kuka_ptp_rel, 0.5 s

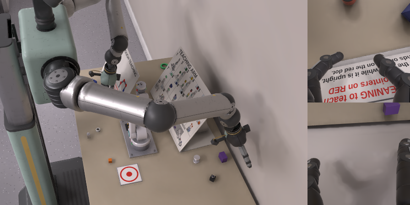R joints 102 47 -122 74 -50 3 31, 707 -396 197, 38 1 -93, -1 100 1, 126, tips 0 -75 145, 23 73 149, 0 74 147, -23 74 146. L joints 86 37 -124 130 -67 -13 74, 272 192 68, -20 6 -98, 26 96 1, 49, tips 0 34 145, 23 -103 129, 0 -33 146, -23 -98 133. Torso joints 699. Base. Camera 67 -1231 1432, 22 67 -71, 96 -28 3

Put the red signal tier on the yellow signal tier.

R: PTP_REL {A1 0.31, A2 0.48, A3 0.03, A4 0.83, A5 -0.10, A6 -0.38, A7 0.15}
L: PTP_REL {A1 0.00, A2 0.04, A3 -0.05, A4 0.45, A5 -0.05, A6 -0.35, A7 0.38}
L: GRIP(49.0)
SET_base({forward -64.3, left 0.0, turn_left -0.26})
